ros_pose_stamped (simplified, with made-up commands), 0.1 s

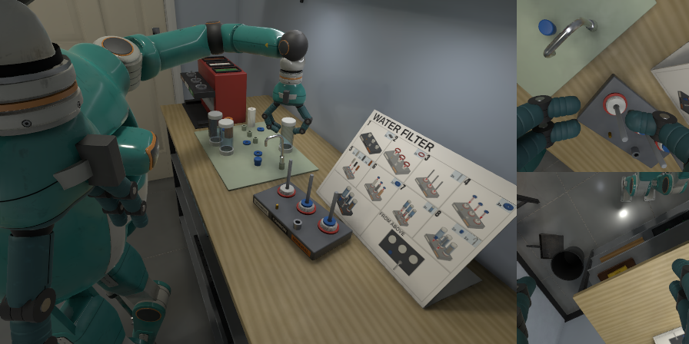R 260 -320 350, 0 0 -100, 0 100 0, 126, tips 0 -75 146, 12 74 147, -12 74 147. L 467 298 194, 2 -1 -100, 96 -29 2, 37, tips 0 28 130, 12 -27 131, -12 -27 131. Base. Camera 398 -478 571, -1 83 -56, 100 4 5
right_pose: {position: {x: 0.2604, y: -0.3197, z: 0.3495}, orientation: {x: 0.001, y: 1.000, z: 0.001, w: 0.001}}
right_gripper: {position: 0.1261}
right_thumb: {thumb_x: 0.0000, thumb_y: -0.0749, thumb_z: 0.1456}
right_index: {index_x: 0.0115, index_y: 0.0736, index_z: 0.1467}
right_middle: {middle_x: -0.0115, middle_y: 0.0736, middle_z: 0.1467}
left_pose: {position: {x: 0.4672, y: 0.2975, z: 0.1938}, orientation: {x: 0.803, y: 0.596, z: 0.007, w: 0.010}}
left_gripper: {position: 0.0375}
left_thumb: {thumb_x: 0.0000, thumb_y: 0.0278, thumb_z: 0.1300}
left_index: {index_x: 0.0115, index_y: -0.0268, index_z: 0.1308}
left_middle: {middle_x: -0.0115, middle_y: -0.0268, middle_z: 0.1308}
base: {forward: 0.0000, left: 0.0000, turn_left: 0.000}

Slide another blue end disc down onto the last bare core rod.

right_pose: {position: {x: 0.2603, y: -0.3195, z: 0.3497}, orientation: {x: 0.001, y: 1.000, z: 0.000, w: 0.001}}
left_pose: {position: {x: 0.4418, y: 0.3546, z: 0.1874}, orientation: {x: 0.805, y: 0.593, z: 0.003, w: 0.005}}
left_thumb: {thumb_x: 0.0000, thumb_y: 0.0275, thumb_z: 0.1301}
left_index: {index_x: 0.0115, index_y: -0.0269, index_z: 0.1307}
left_middle: {middle_x: -0.0115, middle_y: -0.0269, middle_z: 0.1307}
